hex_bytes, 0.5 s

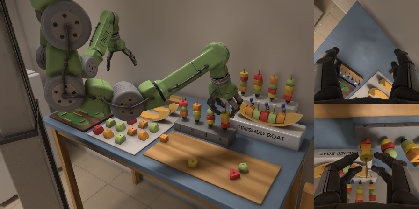R 221 459 879, 24 92 31, -79 0 62, 36, tips 19 -26 146, 18 25 146, -18 19 145, -18 -19 145. L -228 408 1408, 8 98 19, 99 -10 7, 126, tips 18 74 147, 18 -74 147, -18 -74 147, -18 74 147. Base. Camera 583, -3 43 90, 100 8 0

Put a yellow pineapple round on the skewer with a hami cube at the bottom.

7D681961F8197FF834B788008008008008008008008168098007DD80A800800800800800800000800800800800800800800800800800800800800800800
